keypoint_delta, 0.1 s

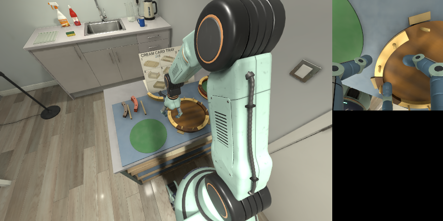R 36 602 434, 0 100 -1, 93 0 37, 59, tips 0 -38 147, 32 19 147, -33 18 147. Base. Head -22 53. Camera 696, 0 80 60, 100 0 0

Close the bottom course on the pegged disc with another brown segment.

R500500500496501499504501502t500499500i500500500m500500500 B500501500
